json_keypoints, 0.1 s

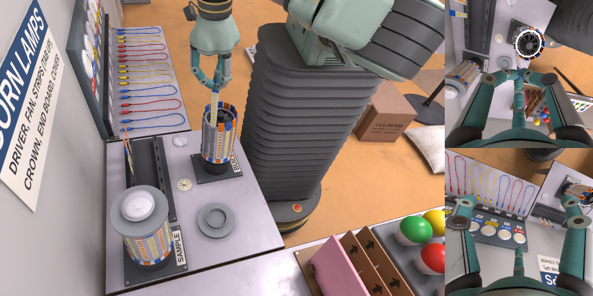R 522 -22 1239, 0 0 -100, 0 100 0, 142, tips 0 -82 147, 71 41 147, -71 41 147. L 401 337 1115, -5 -6 -100, -50 -87 7, 0, tips 0 9 147, 6 -5 144, -7 -4 145. Base. Camera 450 822 1449, -11 -66 -75, -99 9 7
{"right": {"points": [522.1, -21.8, 1358.8, 521.7, -103.0, 1238.9, 521.8, 59.1, 1238.7], "thumb": [0.0, -81.8, 146.7], "index": [70.7, 40.8, 146.7], "middle": [-70.7, 40.8, 146.7]}, "left": {"points": [406.9, 344.1, 1235.0, 395.7, 328.8, 1116.1, 405.7, 346.1, 1114.6], "thumb": [0.0, 8.8, 146.7], "index": [5.6, -4.9, 144.5], "middle": [-6.5, -3.9, 145.4]}, "base": [0.0, 0.0, 0.000]}

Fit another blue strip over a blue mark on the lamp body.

{"right": {"points": [521.8, -21.9, 1358.8, 521.6, -103.0, 1238.8, 521.7, 59.1, 1238.8]}, "left": {"points": [406.9, 343.7, 1201.3, 395.9, 328.4, 1082.4, 405.8, 345.8, 1080.9], "thumb": [1.0, -4.6, 139.4], "index": [-2.3, 4.0, 138.3], "middle": [-3.0, 4.6, 141.8]}, "base": [0.1, 0.1, 0.000]}
